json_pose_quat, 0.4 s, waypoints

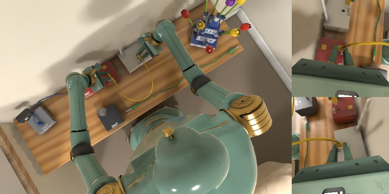R 472 -121 99, -2 62 -78, 100 4 0, 19. L 475 71 103, -2 -56 -82, -100 5 -1, 19. Base. Camera 205 26 1227, 7 -5 -100, -54 -84 0
{"right": {"position": [0.472, -0.121, 0.099], "rotation": [0.236, -0.654, -0.681, -0.229], "gripper": 0.019}, "left": {"position": [0.475, 0.071, 0.103], "rotation": [0.211, 0.658, -0.693, 0.208], "gripper": 0.019}, "base": [0.000, 0.000, 0.000]}

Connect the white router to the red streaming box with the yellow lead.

{"right": {"position": [0.481, -0.123, 0.086], "rotation": [0.241, -0.652, -0.682, -0.228], "gripper": 0.000}, "left": {"position": [0.482, 0.074, 0.086], "rotation": [0.218, 0.659, -0.691, 0.204], "gripper": 0.000}}
